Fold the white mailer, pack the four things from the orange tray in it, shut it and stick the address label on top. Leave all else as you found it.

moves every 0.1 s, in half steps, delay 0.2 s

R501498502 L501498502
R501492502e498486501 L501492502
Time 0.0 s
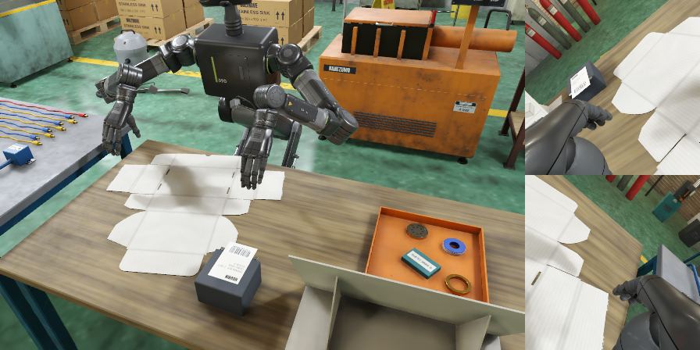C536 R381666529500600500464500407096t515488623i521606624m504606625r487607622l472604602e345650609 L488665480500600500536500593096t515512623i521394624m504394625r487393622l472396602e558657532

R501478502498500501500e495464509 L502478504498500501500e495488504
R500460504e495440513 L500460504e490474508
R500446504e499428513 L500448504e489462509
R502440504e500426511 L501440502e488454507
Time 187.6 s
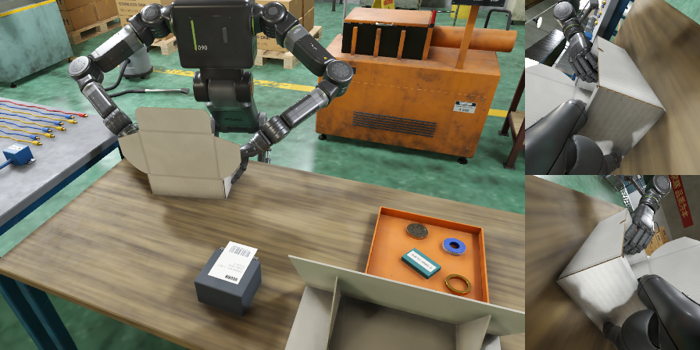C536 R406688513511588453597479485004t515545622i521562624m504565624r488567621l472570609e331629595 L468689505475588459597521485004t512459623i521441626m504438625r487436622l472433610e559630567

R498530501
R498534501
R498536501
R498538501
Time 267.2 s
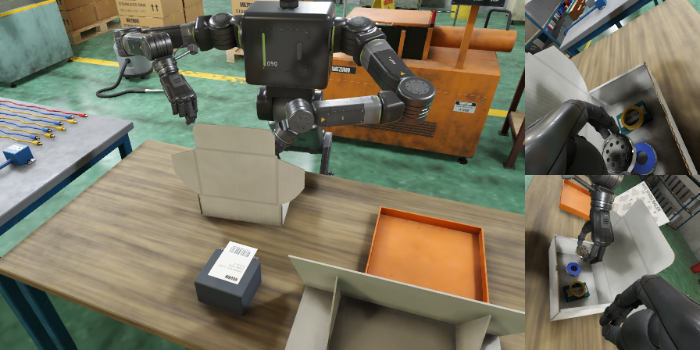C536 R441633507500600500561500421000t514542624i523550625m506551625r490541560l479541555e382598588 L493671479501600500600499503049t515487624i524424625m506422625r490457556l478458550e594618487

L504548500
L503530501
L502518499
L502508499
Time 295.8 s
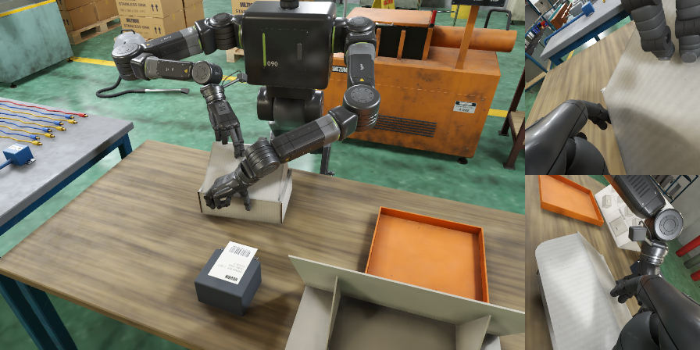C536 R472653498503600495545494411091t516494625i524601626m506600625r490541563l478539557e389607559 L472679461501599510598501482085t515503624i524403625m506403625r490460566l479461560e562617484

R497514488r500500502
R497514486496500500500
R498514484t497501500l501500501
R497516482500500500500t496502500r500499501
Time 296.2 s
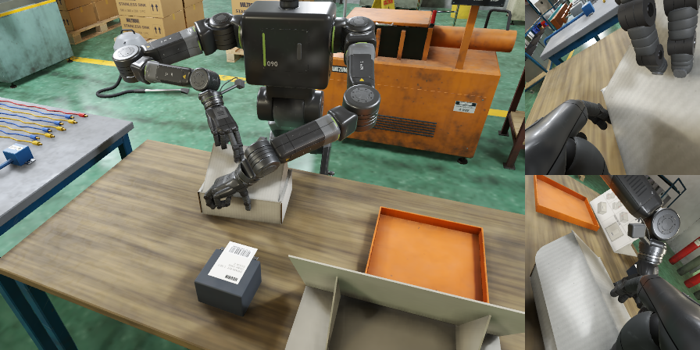C536 R472657496505599490545488412095t518491624i524601626m506601626r490541565l478539559e389609561 L472679461501599510598501482085t515503624i524403625m506403625r490460566l479461560e562617484

R495514478503500503500
R498512479506500504500t495504501
R500506485t494505501
Rt494507502
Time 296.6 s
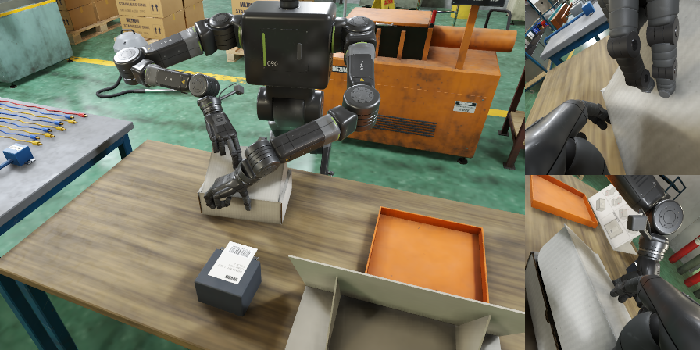C536 R471660492504600491545490411096t518489623i524601626m506601626r490540566l479539560e390610558 L472679461501599510598501483085t515503624i523403625m506403625r490460566l479461560e561617484

Rt494509502 Li501499500
Rt494510502 Li502499500
Rt495511502
R501500497t495511502
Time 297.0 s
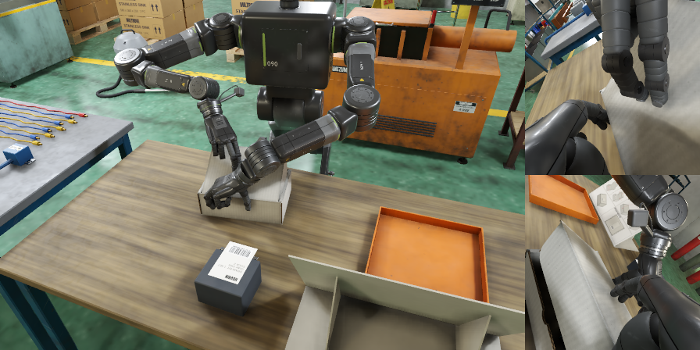C536 R471660491504600493545492411096t515488623i524601625m506601626r490540566l479539560e390610557 L472679461501599510599501483085t515503624i522403625m506403625r490460566l479461560e562617484

Rt495510502 Li503499500
Rt496510502
Rt497509502
Rt498510502 Li503500500
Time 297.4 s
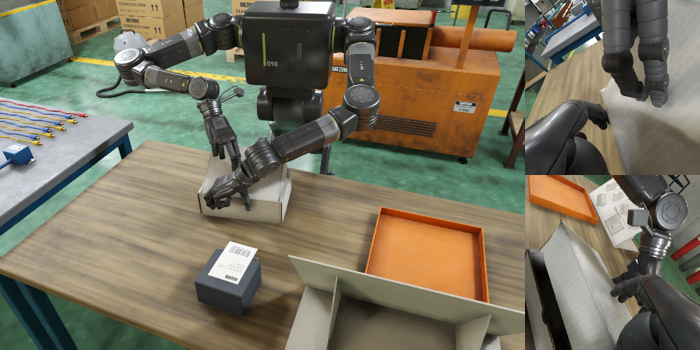C536 R471660491504600492545492411095t514491624i524601625m506601626r490540566l479539560e390610557 L472679461501599510599501483085t515503624i523403625m506403625r490460566l479461560e562617484

R496502500497496499500
R491506499495494498500i500499500
R492512501492494497500 Li503499500
R495514504490496496500 Li504500500
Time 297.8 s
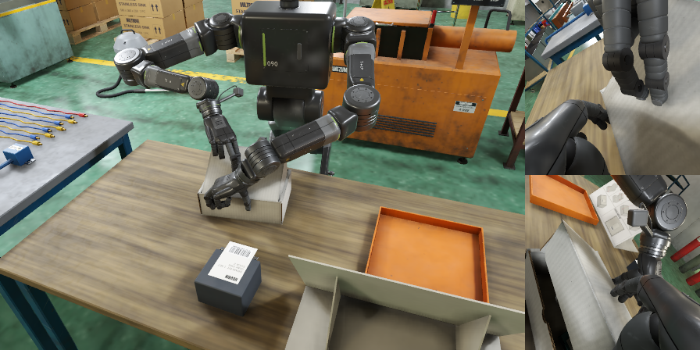C536 R470661491505599491546490412093t515494625i524602625m506601626r490540566l479539560e389610559 L472679461501599510599501483085t515503624i523403625m506403625r490460566l479461560e562617484

R498514505489496494500t496507501i500498500
R500514506491496495500
R500512506494498496500t495506501i500497501
R501510508495498498500t495505501
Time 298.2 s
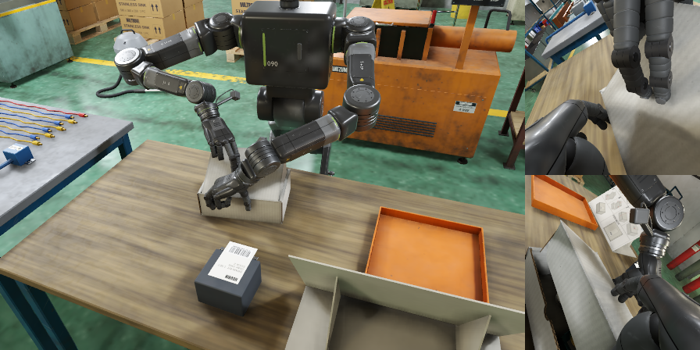C536 R469663492508598485548483414092t516495625i524603624m506601626r490540566l479539560e388613564 L472679460501599510599501483085t515503624i523403625m506403625r490460566l479461560e562617484

R502508510t495504501
R505506511500498500500i501495502
R506504509504498500500t496504500i501494502
R506504509506500504500i501492502
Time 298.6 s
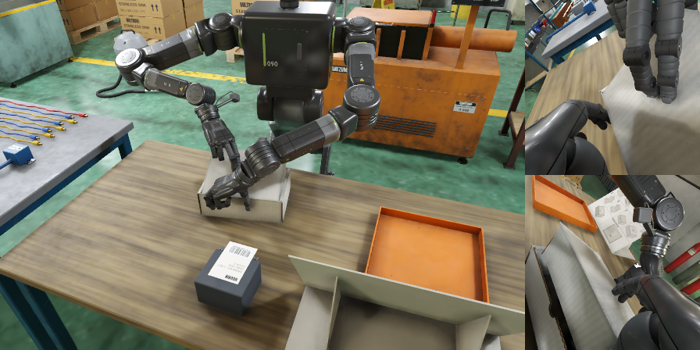C536 R470665494509598483547480414093t515495625i523605624m506601625r490540566l479539560e388614566 L472679460501599510599501483085t515503624i524404626m506403625r490460566l479461560e562617484

R505504507506500504500t496503500
Rt496502500i502491502 Li502499499
Rt497502500i502491502
Ri502490502
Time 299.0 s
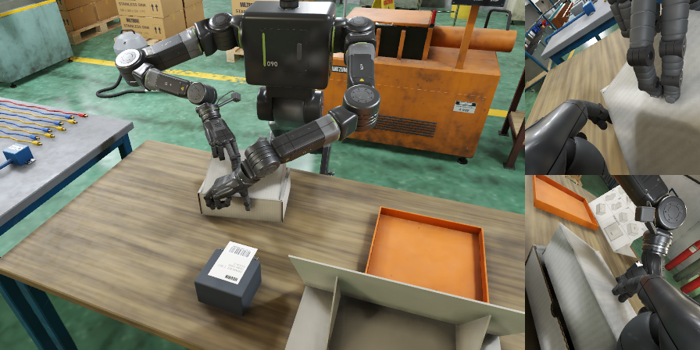C536 R470665495508598484547482413094t514494624i523604624m506601625r490540566l479539560e388614566 L472679461501599510599501483085t515503624i525404625m506403625r490460566l479461560e562617484

R504504505t497500500i502492503m500502500
R508504510503510503500t497497499i502494502m500505500e504502488 Li501499500
R512504514503522503500t497496499i502495502
R517506515503528501500i501496501 Li500498500
R517508515503530501500t500499500 L503490501
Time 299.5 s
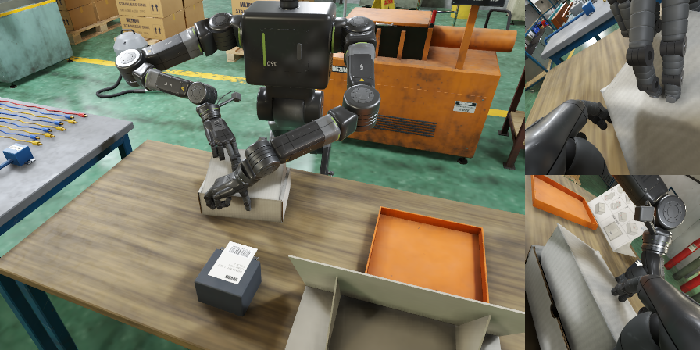C536 R470665496507598484542482411096t514489623i524602625m506605626r490540566l479539560e389615564 L472679461501599510598500483085t515503624i525403625m506403625r490460566l479461560e562617484

R519512516503530501500t502499500i500499500 L500456494500496500500
R519514514503528501500t503499500i500501500 L497420488500490500500i499500501
R514518514503516501500i500502500 L501400491i499501501e514442486
R510522513i500502499 L513402499498496501500i499502500
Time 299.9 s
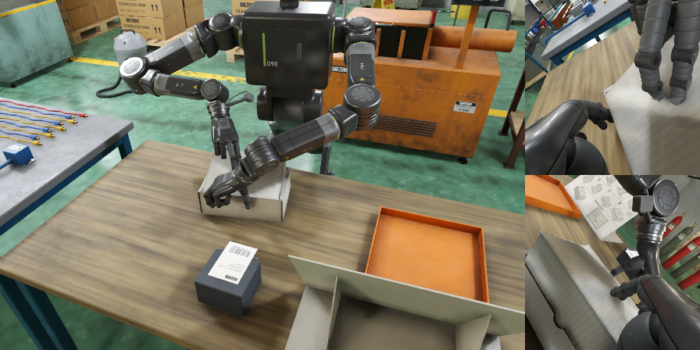C536 R473667498504598483521483404096t513488623i524601626m506606625r490540566l479539560e393623560 L471673460501599511599500485086t515503624i525402625m506403625r490460566l479461560e563613483

R508524514i501501500 L544422508497496499500
R507524512503500501500 L575450515496496500500
R506522509 L596466517496494502500
R504520505 L601472519496494502500e607480508
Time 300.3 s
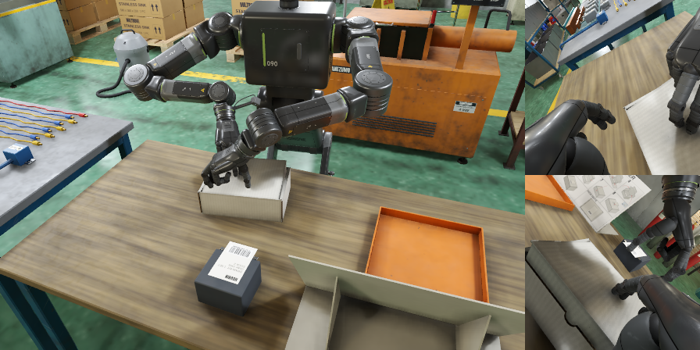C536 R474671500503598483517483403096t515487623i524606624m506609625r490540566l479539560e394626560 L477656460501600509599500489085t515503624i524404625m506403625r490460566l479461560e574603481

R504518505m501496501 L601476519496494500500e606474515
R503516503i500499500m501495501 L596476519496494500500
Ri499500500m502495501 L596476519496494500500
Ri499501500m502494502 L598476518496494500500
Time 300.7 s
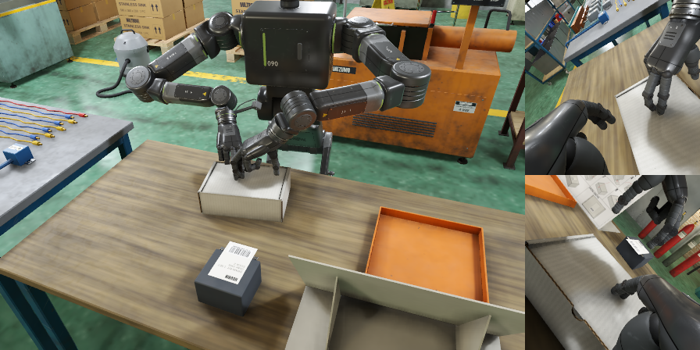C536 R475674500503598482516482403096t515487623i525605625m505609624r490540566l479539560e395628561 L497650464500600504600500493085t515503624i524403625m506403625r490460566l479461560e597599484

L600476518496494500500
Rm502493502 L591478517496494500500
Rm503493502 L558486511
Rm503492502
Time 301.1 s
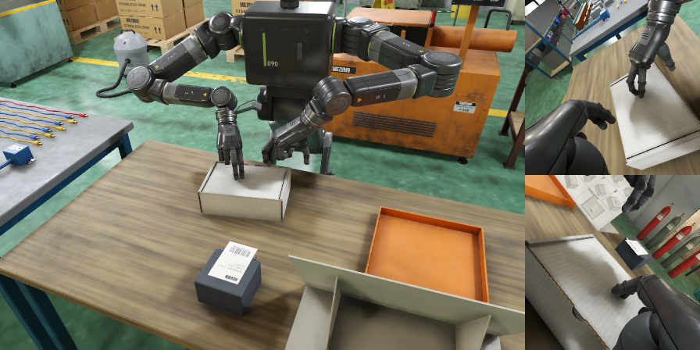C536 R475674500503598481516481403096t515487623i524605624m505609624r490540566l479539560e395628562 L518645469499600500600501498085t515503624i524403625m506403625r490460566l479461560e617597493

R502510504
Rm503491502
Rm503491503
Rm503490503 L502498499
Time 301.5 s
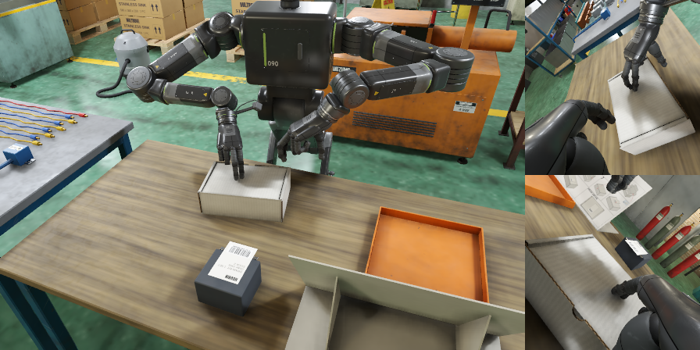C536 R474674500503598481516481403096t515487623i524605624m506609624r490540566l479539560e395628562 L523644470500600500600500499085t515503624i524403625m506403625r490460566l479461560e619597495

R502502506t500505501i500494501m501490501
R502490506t500511502i500488501m501486501
R486468503t500513501i500489500m500486500
R458444502t500512501i500493499m499488500e468442522
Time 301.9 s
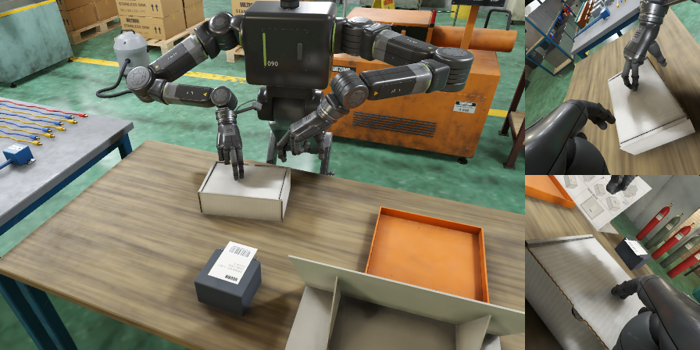C536 R475673501503598482516482403096t515490623i524601626m507605625r490540566l479539560e395627561 L523644469500600500600500499085t515503624i524403625m506403625r490460566l479461560e619597495

R436436498499492498500i500493499m500488500
R430448492495480498500i500489500m500488500
R429458486492470497500t500502498i500488500m500488500
R432460482491466495500t500507499i500489500m500494500
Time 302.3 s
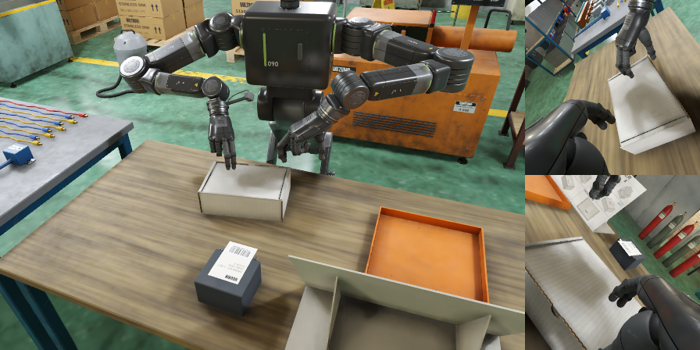C536 R465663500504598483521483404068t515504626i524588625m506587625r490540566l479539560e387614571 L523644469500600500600500499085t515503624i524403625m506403625r490460566l479461560e619597495

R433460480491468495500t500509500i500495500m500495500
R436464481491470495500t500511500i500496500m500496500
R441466483491472495500t500501500m500497500
R444466484491474495500t500499500i500499500m500499500
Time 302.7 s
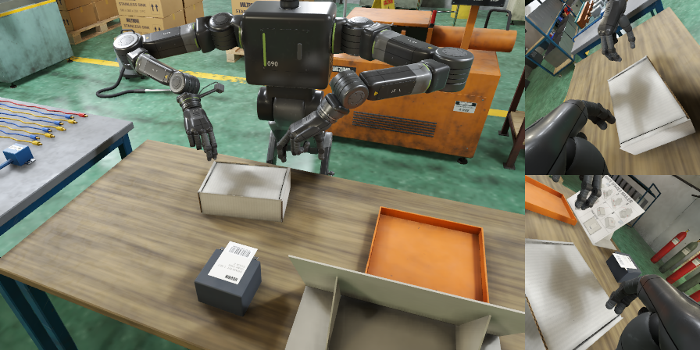C536 R451655496511597479541476412050t515512625i524577625m506578625r490540566l479539560e382602585 L523644469500600500600500499085t515503624i524403625m506403625r490460566l479461560e619597495

R446470485494474496500t500503500m500499500
R443468482494472496500i500498500m500498500r500500499l500500499
R440464481492468497500t501511499i500495499m500495499r500500498l500500498
R453470487492474497500t500501500i501500500m500501500r500501500l500500499
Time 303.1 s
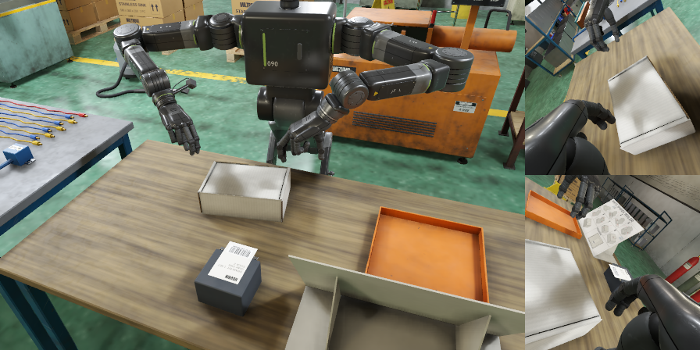C536 R439649492518595477556470423045t515515625i524575625m506575625r490540566l479539560e382599590 L523644469500600500600500499085t515503624i524403625m506403625r490460566l479461560e619597495

R480484493t500499500i500502500m500502500r500500501l500500501
R500494500499496498500t500498500
hold
hold
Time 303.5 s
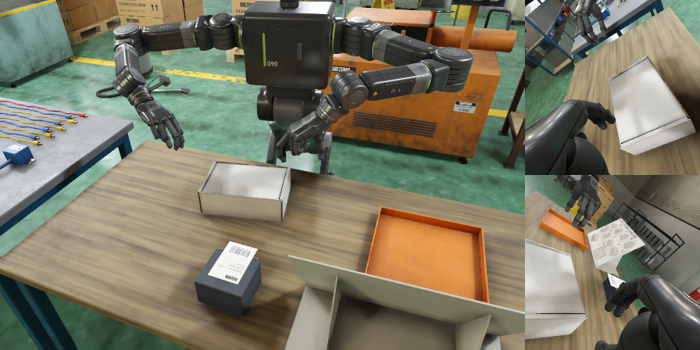C536 R431644489524594476566466433041t515518624i524574625m506575625r490540566l479539559e382599589 L523644469500600500600500499085t515503624i524403625m506403625r490460566l479461560e619597495

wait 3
R501500502
hold
hold
R503498501
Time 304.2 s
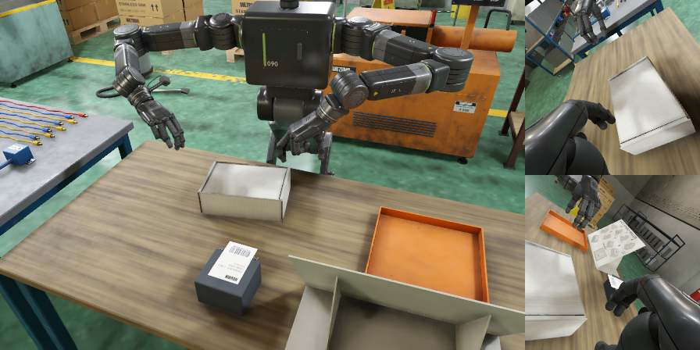C536 R431644489524594476566466433041t515519624i524575625m506575625r490540566l479539560e382599589 L523644469500600500600500499085t515503624i524403625m506403625r490460566l479461560e619597495

Rt506502501i501505500m500501501
Rt532518497i502523499m500512502r500498506l500500501
Rt549539484i502545490m500536502r498510535l499501517
Rt545558467i502552480m499564485r494553553l491526542
Rt515563456i501539479m498558479r493597528l483569533
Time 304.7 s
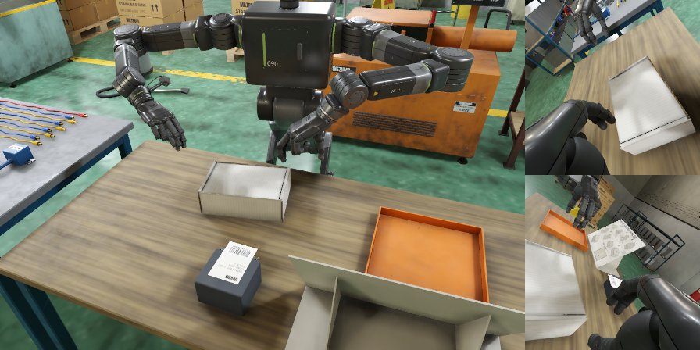C536 R432644489524594476566466433045t547535621i526600624m507591628r490538579l478538565e382599589 L523644469500600500600500499085t515503624i524403625m506403625r490460566l479461560e619597495

Rt491548464i500519486m498532482r494592493l482577508
Rt484526481i500507493m499511491r498552477l489551487
Rt493508494i500505495m499508492l498517489
Rt494503500i500505494r500505495l500506494
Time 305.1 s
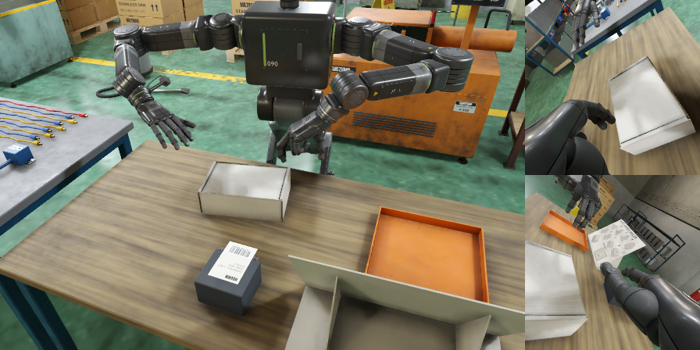C536 R432644489524594476566466433027t561600576i526638603m505647608r482640602l460615593e382599589 L523644469500600500600500499085t515503624i524403625m506403625r490460566l479461560e619597495

Rr500502498l500505494 B501504506
Ri500500499l500504495 B502512518
Rt499501499i500499500 B503520528
Rt501500499i500499500 B502519527
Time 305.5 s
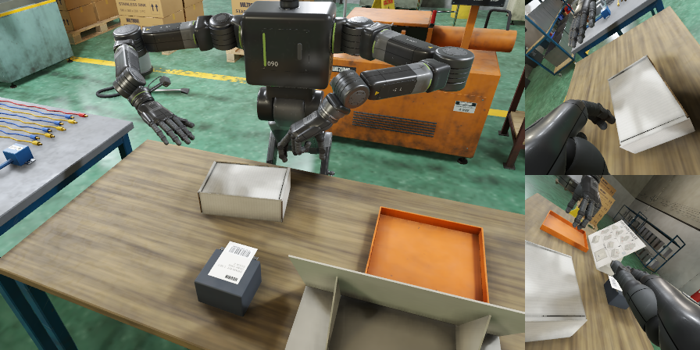C536 R435644487525594476567465435029t556603576i526641601m504654602r482645597l460622586e384599585 L526644469500600500600500501085t515503624i524403625m506403625r490460566l479461560e623597496

Ri501504495 B501511514
Rt500500499
hold
hold
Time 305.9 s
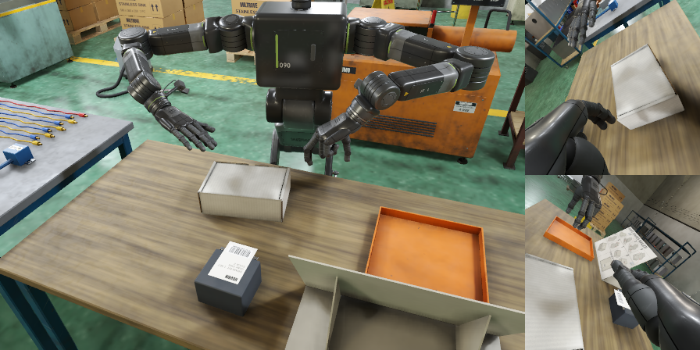C536 R447644480525594478571466438028t556604574i526640601m504654602r482645597l460622585e389599576 L540644467499600500600501506085t515503624i524403625m506403625r490460566l479461560e632597499

hold
Ri500499500
Ri500503496
hold
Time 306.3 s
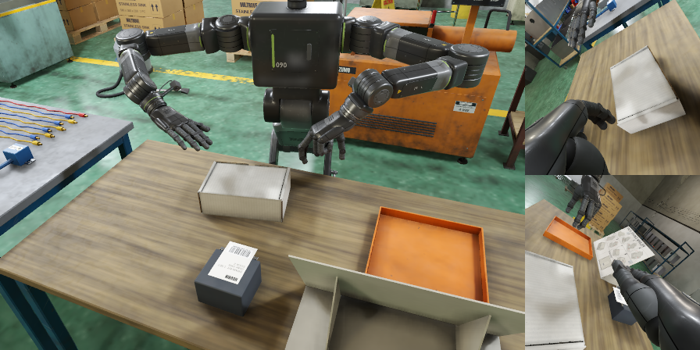C536 R445644481526594478570466438028t556604574i526640601m504654602r482645597l460622585e389599577 L537644467500600500600500506085t515503624i524403625m506403625r490460566l479461560e632597499

hold
hold
R501498502i500499500 Lt500495500i500507500m500506500
Ri500503496 Lt500489500i500512500m500512500
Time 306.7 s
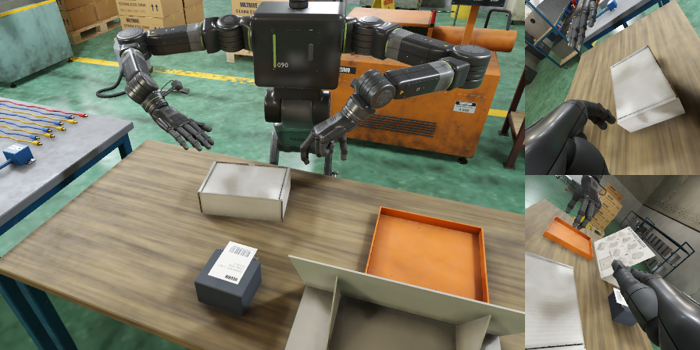C536 R445644481526594478571466438028t556604574i526641600m504654602r482645597l460622585e389599577 L537644467500600500600500506085t515503624i524403625m506403625r490460566l479461560e632597499

Lt500489500i500513500m500512500
Lt500490500i500513500m500512500
Lt500490500i500513500m500512500
Lt500490500i500512500m500512500
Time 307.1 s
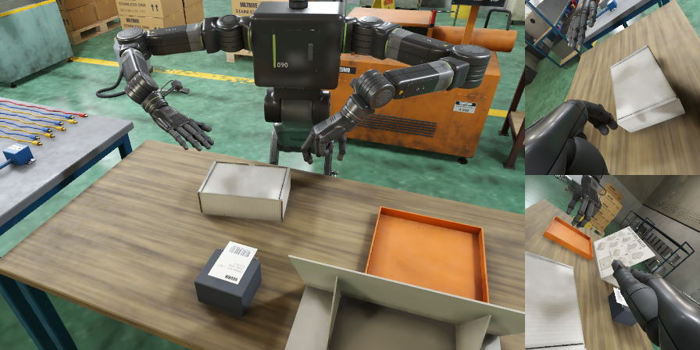C536 R445644481526594478571466438028t556604574i526641601m504654602r482645597l460622585e389599577 L537644467500600500600500506059t515492625i524418625m506417625r490460566l479461560e632597499

Ri500499500 Lt500490500i500511500m500512500
Ri501503496 Lt500490500i500505500m500505500
Lt500490500i500504500m500505500
Lt500499500
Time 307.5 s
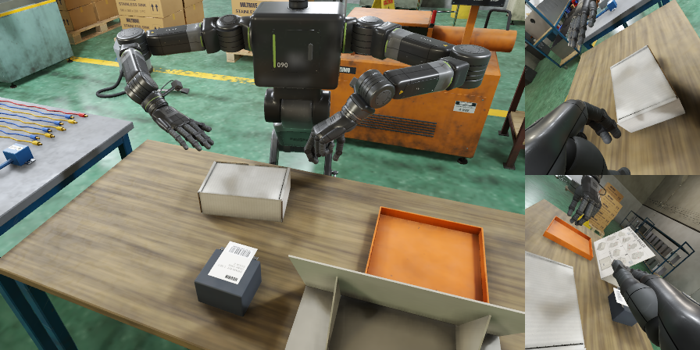C536 R445644481526594478571466438028t556604574i526639602m504654602r482645597l460622585e389599577 L537644467500600500600500506033t515479625i524432625m506431625r490460566l479461560e632597499

Lt501494498i499506499m500507499r500499499l500500498
Ri500499500 Lt500498500i499500500m501500500r500500501l501500500
Ri500503497 L491502489500496506500t500492498i499502499m500502499r500500499l500500499
L469506467504486520500t500501501i500498501m500498501r500500501l500500501
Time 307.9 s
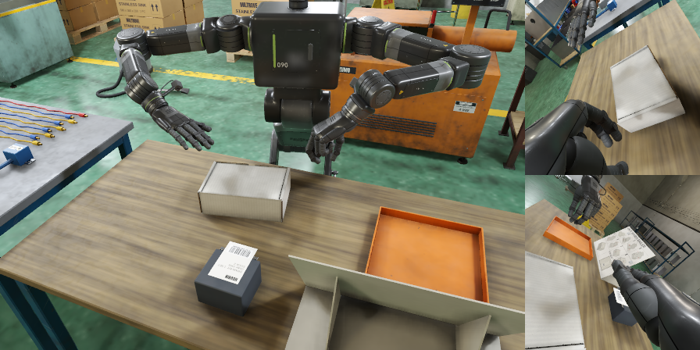C536 R445644481526594478571466438028t556604574i527640601m504654602r482645597l460622585e389599577 L537644467500600500600500506022t515473624i523436625m506436625r490460565l479461559e632597499

L452510451505480528500t500501500
Ri500500499 L447512444507478532500t500502501
Ri500500499 L446512446505478533500
Ri500500499 L448512446505476533500
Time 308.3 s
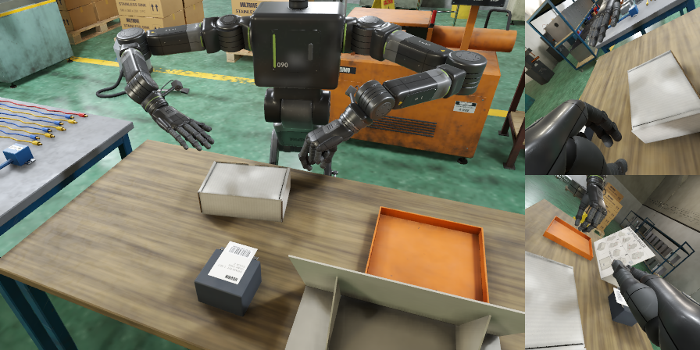C536 R445644481526594478571466438029t556604574i527642599m504654602r482645597l460622585e389599577 L528646458482598502597517518023t515472624i523434626m506434626r490460566l478461560e628602497

Ri500503496 L446512446505476533500e469536487
L446512446505478533500e464538486
L447512448505478533500
L447512448505476533500
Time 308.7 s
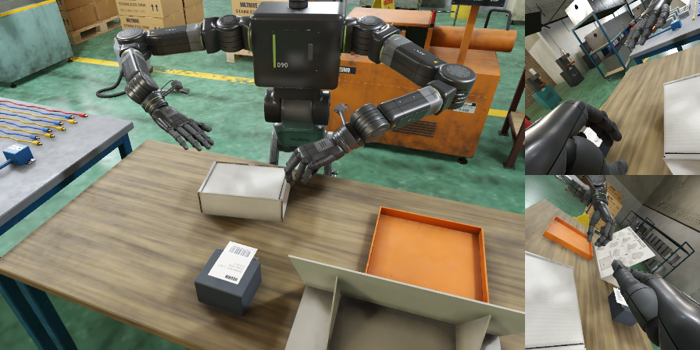C536 R445644481526594478571466438028t556604574i526640601m504654602r482645597l460622585e389599577 L516649446460592502586537534023t515472625i523434626m506434626r490460566l478461560e621610494

L447514448505476533500
L446514446505478533500
L447516450505478533500
L447522455505476533500
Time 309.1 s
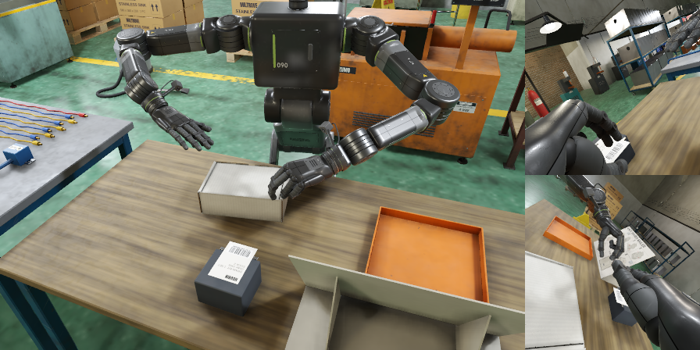C536 R445644481526594478571466438028t556604574i526640601m504654602r482645597l460622585e389599577 L502652433438578496566555550023t515472625i523434626m506434626r490460566l478461560e611622493

L448528458505476533500
L451532464505476533500
L452538468505476533500
L456544471504476531500
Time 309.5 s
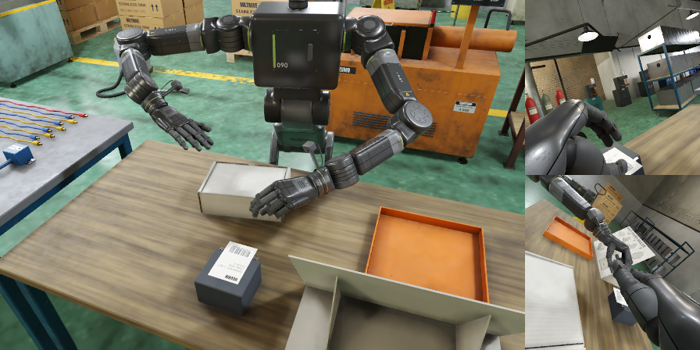C536 R445644481526594478571466438028t556604574i526640601m504654602r482645597l460622585e389599577 L491657425424564489546565561023t515472625i523434626m506434626r490460566l478461560e596640497

L466542481503482524500
L484524493503490512500
hold
hold
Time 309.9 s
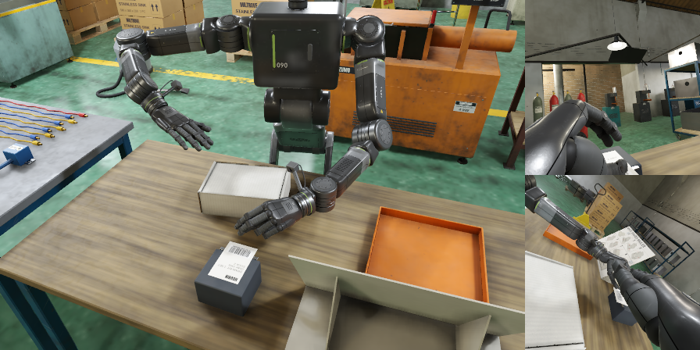C536 R445644481526594478570466438028t556604574i526640601m504654602r482645597l460622585e389599577 L484664420416552481527569567023t515472625i523434626m506434626r490460566l478461560e577653507

hold
hold
hold
L500494504
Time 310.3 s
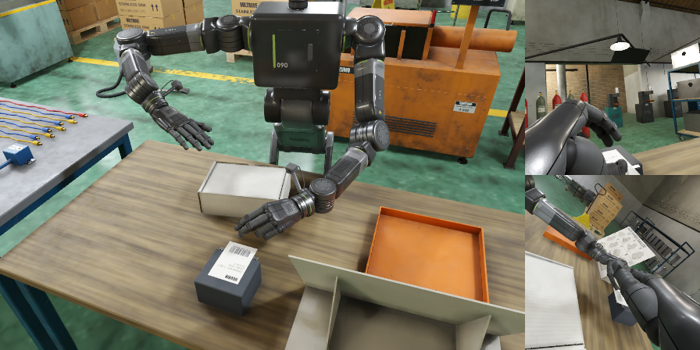C536 R445644481526594478571466438028t556604574i526641601m504654602r482645597l460622585e389599577 L484664420417552480527569567023t515472625i523434626m506434626r490460566l478461560e577653507

hold
hold
hold
L506520504499500503500
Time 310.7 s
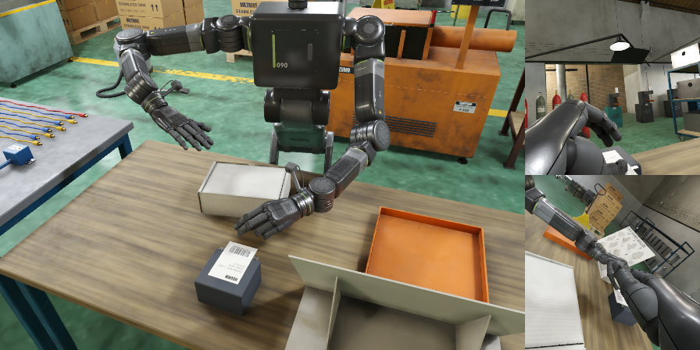C536 R445644481526594478570466438028t556604574i526641601m504654602r482645597l460622585e389599577 L484664420417552480527569567023t515472625i523434626m506434626r490460566l478461560e577653507

Ri500499500 L509544505
Ri501503496 L505552502
L500536494
L496524484
